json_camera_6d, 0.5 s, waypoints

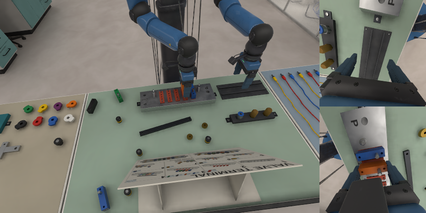R 120 -88 779, 7 59 80, 10 79 -60, 76. L 390 -132 776, 7 60 80, -10 -79 60, 88. Base. Camera 659, -7 -59 -80
{"right": {"position": [0.120, -0.088, 0.779], "rotation": [0.992, -0.125, 0.006, 0.104, 0.795, -0.598], "gripper": 0.076}, "left": {"position": [0.390, -0.132, 0.776], "rotation": [-0.992, 0.126, -0.001, -0.101, -0.793, 0.600], "gripper": 0.088}, "base": [0.000, 0.000, 0.000]}

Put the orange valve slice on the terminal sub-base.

{"right": {"position": [0.121, -0.080, 0.789], "rotation": [0.992, -0.125, 0.006, 0.104, 0.794, -0.599], "gripper": 0.064}, "left": {"position": [0.389, -0.132, 0.776], "rotation": [-0.992, 0.126, -0.001, -0.101, -0.793, 0.601], "gripper": 0.088}, "base": [0.000, 0.000, 0.000]}
